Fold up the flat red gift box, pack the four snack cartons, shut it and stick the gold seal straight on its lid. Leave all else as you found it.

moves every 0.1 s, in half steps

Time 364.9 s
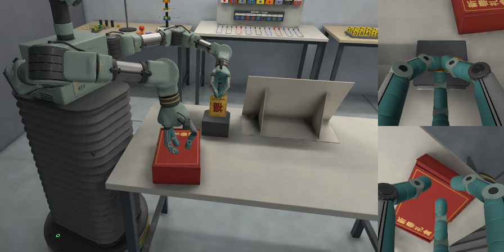C530 R496628437517599499402517504030t500477647i520511646m480512646e421555412 L537633545487557419410459486000t500507647i506497644m493495646e485586631

L501430529514500497500
L501448524513500499500
hold
hold
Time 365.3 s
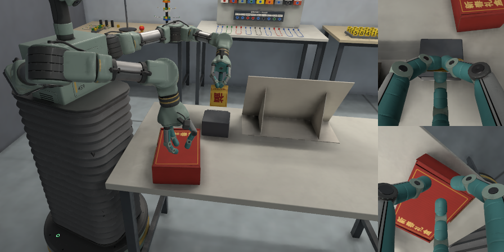C530 R496628438517598499402517504030t500477647i520511646m480512646e421555412 L538623550488563423409461483000t500507647i506497644m493495646e484582632

hold
hold
hold
hold
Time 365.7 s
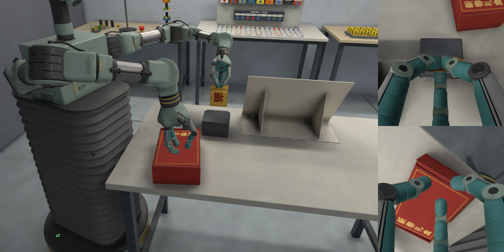C530 R496628438517599499402517504030t500477647i520511646m480512646e421555412 L538623550488563423410461483000t500507647i506497644m493495646e484582632

hold
L496496498
hold
hold
L482496466513482505500e502478494
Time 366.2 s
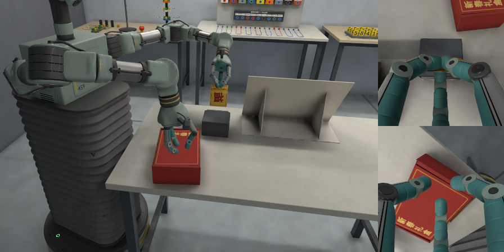C530 R496628438517598499402517504030t500477647i520511646m480512646e421555412 L538623550488563423410461483000t500507647i506497644m493495646e484582632

L467494434524464510500e500462494
L454492407532450511500
L450490401530446510500
L451492404527444509500
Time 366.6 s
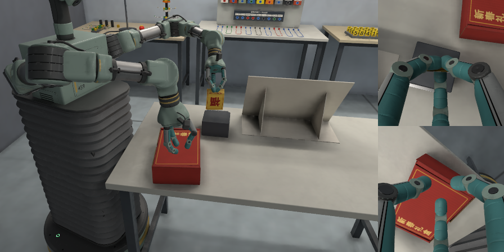C530 R496628437517598499402517504030t500477647i520511646m480512646e421555412 L531623536503575434421462453000t500507647i506497644m493495646e485575630

L454492407523442507500
L455492410521442507500
L454494407518440503500e539440412
L452494406515438500500i491504495m512508493e541444396
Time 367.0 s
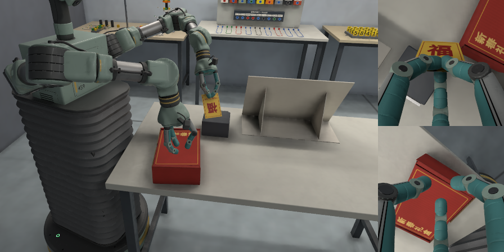C530 R496628438517599499402517504030t500477647i520511646m480512646e421555412 L525622521520583448442467425000t500507647i506497644m493495646e490565620

L450496401512434496500i492504495m511508493e543444371
L451494395509428493500e538434340
L447494387506424490500
L445494382502422486500t500489494i490505494m513509492
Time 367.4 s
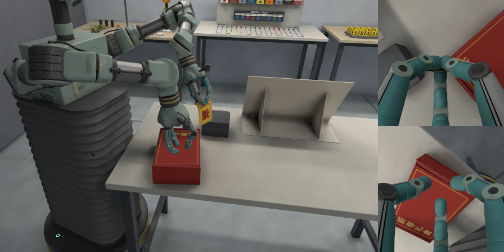C530 R496628438517599499402517504030t500477647i520511646m480512646e421555412 L517622504541585466476474406000t500507647i506497644m493495646e496554596

L443496381499422482500t500490495i491504495m511508493
L443498383494424478500t500490494
L444500386491426475500t500490495i492504496
L441504391488432471500
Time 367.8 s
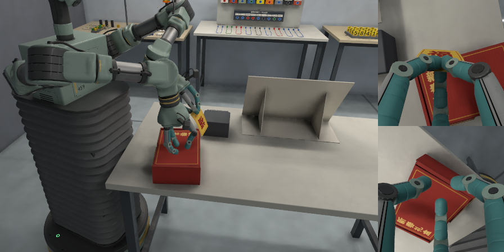C530 R496628437517599499402517504030t500477647i520511646m480512646e421555412 L510622487559579484511473404000t500507647i506497644m493495646e493546558

L441510406487444473500i492504495
L439520438491462481500
L446524469494480489500
L464518492
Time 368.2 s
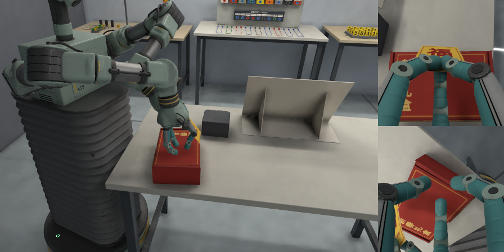C530 R496628437517598500402517504030t500477647i520511646m480512646e421555412 L499625474572570498532465412000t500507647i506497644m493495646e484548532

hold
hold
L499498502500500500500
hold
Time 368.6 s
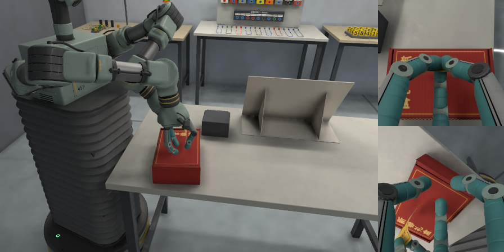C530 R496628437517598500402517504030t500477647i520511646m480512646e421555412 L498626474572570498532464412000t500507647i506497644m493495646e483548529

hold
L507502503
L521506502500504500500
L530514502
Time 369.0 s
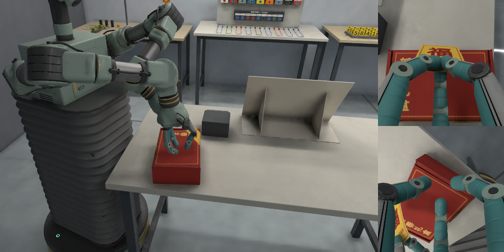C530 R496628437517598500402517504030t500477647i520511646m480512646e421555412 L500627474572569497531465412000t500507647i506497644m493495646e483549530

L530518500500504500500
L517522501
L504522502498502499500
L488520504
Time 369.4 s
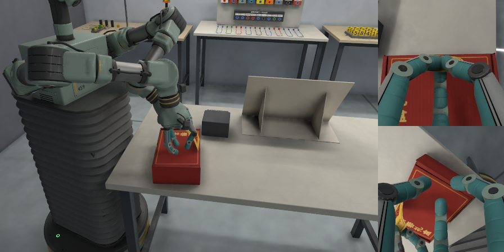C530 R496628437517598500402517504030t500477647i520511646m480512646e421555412 L503631474572569496530464411000t500507647i506497644m493495646e485552530

L477516503
L470514505
L466514503
L466514503
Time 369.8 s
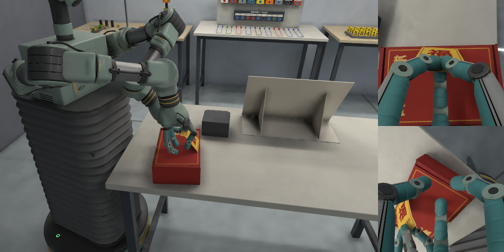C530 R496628437517598500402517504030t500477647i520511646m480512646e421555412 L499634474572569496529464411000t500507647i506497644m493495646e484553528

L468516504
L470516505
L470518505
R504504521503500499500 L470518505
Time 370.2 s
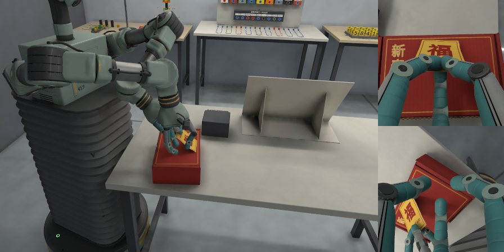C530 R496628437517598500402517504030t500477647i520511646m480512646e421555412 L494637474572569496529464411000t500507647i506497644m493495646e483555525

R512512548504500500500 L470520505
R518518572509498499500 L472522504
R521520585509498499500 L476524505
R523522585511498500500 L479524504
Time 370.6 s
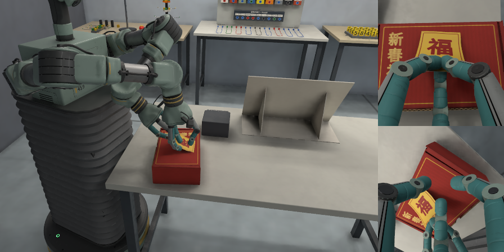C530 R499631448518598504402517504030t500477647i520511646m480512646e426557415 L489641475572569496529464412000t500507647i506497644m493495646e482557522

R523524585511500500500 L477526503
R523524585511500500500 L477526503
R523522585511500500500 L480528502
R520524582505498498500 L484520502
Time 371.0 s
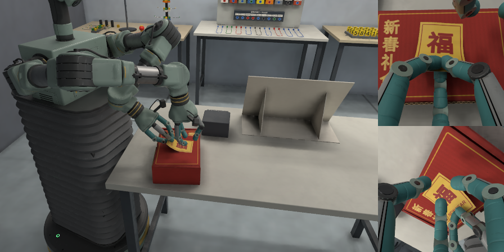C530 R504636462517598510402517505030t500477647i520511646m480512646e433561421 L486646475572569496529464411000t500507647i506497644m493495646e480561518

R515530578498500499500 L490512502
R511536567487500499500
R506542559480502500500
R503532540481502499500
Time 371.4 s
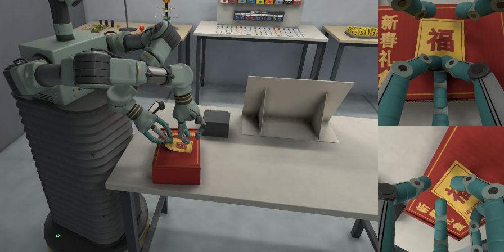C530 R506642473517598504402517504030t500477647i520511646m480512646e440563430 L485647475572569496529464411000t500507647i506497644m493495646e480562517

R499518523487502499500
hold
R497498501
hold
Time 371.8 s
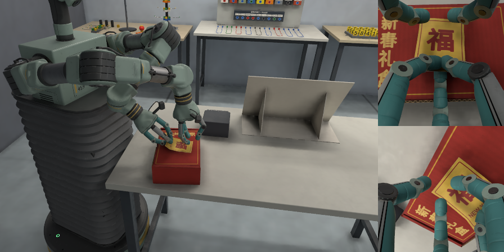C530 R506644475518598500402518504030t500477647i520511646m480512646e443563434 L485647475572569496530464411000t500507647i506497644m493495646e480562517

hold
hold
hold
R498498504 L500498504
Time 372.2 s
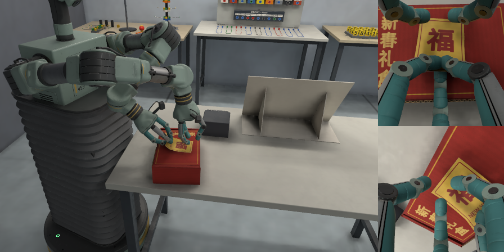C530 R506644474518598500402518504030t500477647i520511646m480512646e443563434 L485647475572569496529464411000t500507647i506498644m493495646e480562517

L502498505
hold
hold
hold
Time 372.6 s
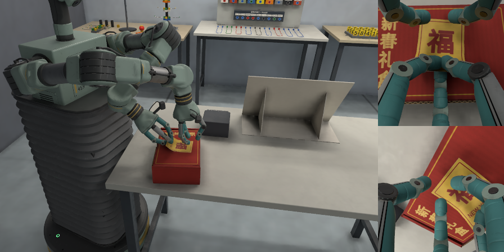C530 R506644475518598500402518504030t500477647i520511646m480512646e443563434 L486647475572569496529464411000t500507647i506498644m493495646e480562517

Lm511507493
L498496504500496500500
L498496504500492500500
L498498504500490500500
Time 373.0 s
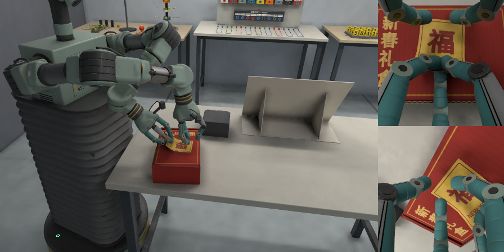C530 R506644475518598500402517504030t500477647i520511646m480512646e443563434 L486647476572569497531464412000t500507647i506498644m493495646e480562517

L497500501500488500500
hold
L497498501
hold
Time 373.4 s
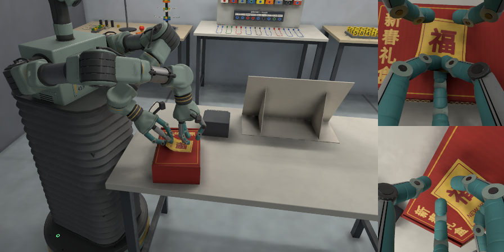C530 R506644475518598500402518504030t500477647i520511646m480512646e443563434 L485647476572569501536464414000t500507647i506497644m494495646e480563516

hold
R500508500
R500520500
R501526498
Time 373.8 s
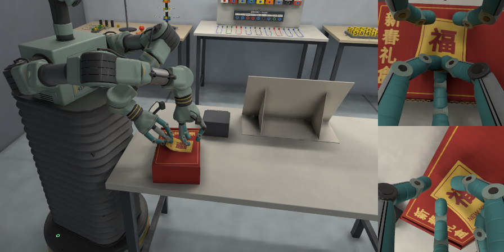C530 R506646475518598500402517504030t500477647i520511646m480512646e443564434 L485647476572569501536464414000t500507647i506497644m494495646e480563516

R500524500
R500520500
R499518502
hold
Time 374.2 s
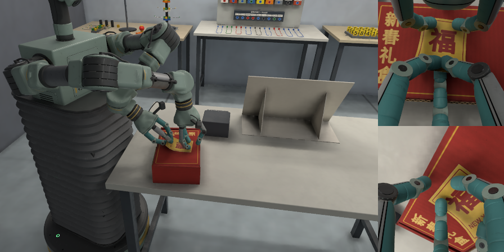C530 R506649474518598500402518504030t500477647i520511646m480511646e444567434 L485647476572569501536464414000t500507647i506497644m494495646e480563516

hold
hold
hold
R499508502 L500498504500502500500t500495498i496502498m505504497
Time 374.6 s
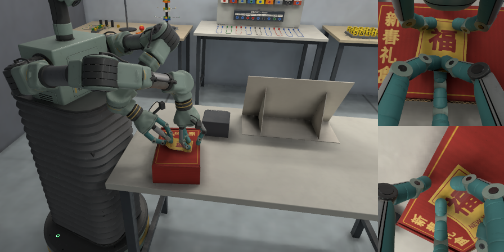C530 R506649474517598500402517504030t500477647i520511646m480511646e444567434 L485647476572569501536464414000t500507647i506497644m494495646e480563516

R499510502m500500501 L500498506500504500500t500501500i499500500m501500500
Ri501501501 L500496506t500502500i501499500m499499500
L500494504500506500500t500503500i503498500m498498500
Ri501501502 L501492503500506500500t500503499i504498499m497497499
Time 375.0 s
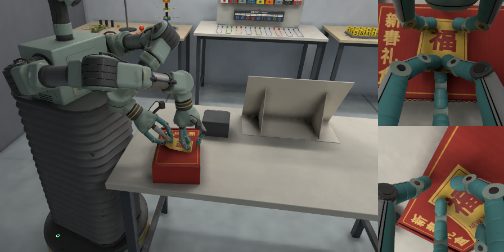C530 R506649474518598500402517504029t500477647i520511646m480511646e444567434 L485647476572569499534464413003t500509647i508497645m491495647e480562517

Rm499501502 L501490503500506500500t500508500i508495501m493495500
L501490503t500512500i511493502m488492500
L499490502t500510500i508495502m488492500
L497490503i505497501m489493499
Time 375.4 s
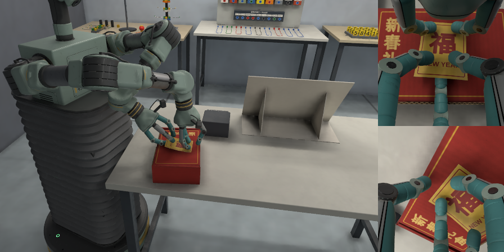C530 R506649474517599500402517504030t500477647i520511647m481512647e444567434 L486646476572569498532464412026t500521647i518490646m481489647e481561518

Ri501501501 L493490501
R497512501 L484488502i501499500
Rm498500501 L478488502
L469486502
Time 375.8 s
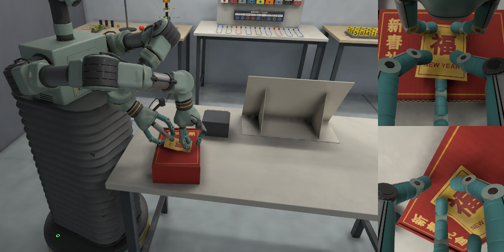C530 R506649474517599500402517504028t500477647i518511646m482511646e444567434 L485645477572569497531464412031t500522647i519489646m477487646e480560518

Ri502501502 L465486501m499499500
Ri503501502m496501502 L461486501m501500500
Ri504502502m496502502 L461488501m504503501
Rm496503502 L460490503m505503501
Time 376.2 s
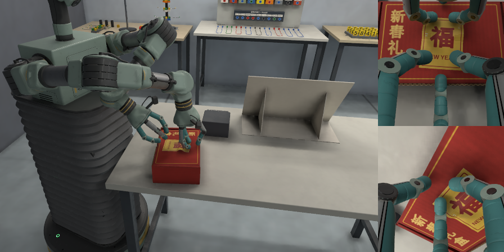C530 R506649474518598500402518504027t500477647i517511646m482510646e444567434 L478643476572569497531464412031t500522647i519489646m478487647e477559516

Ri505503503m495503502 L460490503
Ri506503503 L459490505
Rm495504502 L460490503
Ri507503503m494504502 L471492503
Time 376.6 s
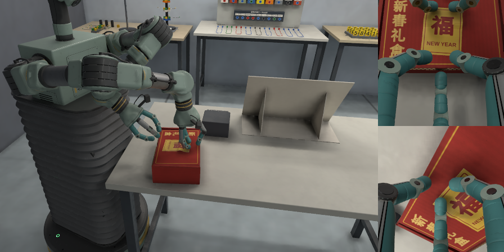C530 R506649474518598500402518504027t500477647i517511646m481510646e444567434 L472641477572569497531464412028t500522647i519489646m481489647e474558513

Ri508503503
Rm494504503
Ri509503503m494504503
hold
Ri510503503m493505503
hold
R497508501i511503504m492505503 L501496507499500502500
R497500503 L511486535500500511500
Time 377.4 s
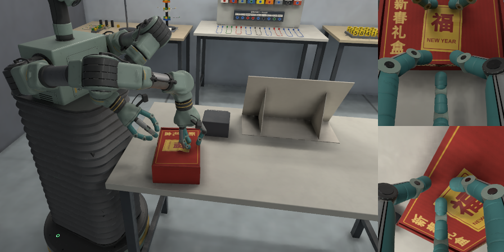C530 R506649474518598500402518504028t500477647i518511646m482511646e444567434 L471641477572570497531464412028t500522647i519489646m481489647e473557512

R497492503i511503504 L522476568501500524500
R497484503i511503503m492504503 L528466594501500533500
R496478505m495503502 L530464606501500535500
R485478505i504502501m501499500 L530462606501500535500
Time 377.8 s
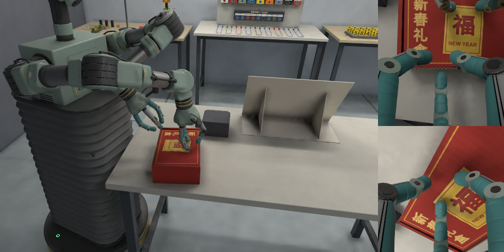C530 R506648474517598500402517504040t500477647i528513649m474515649e443566434 L475637490560580498537470412028t500522647i519489646m481489647e485554529

R472482504i495499498m505497498 L530462606501500535500
R462494502i492498498m506496498 L531462604502500536500
R461502501 L531464604502500536500
R471512501i495498499 L531466604502500536500
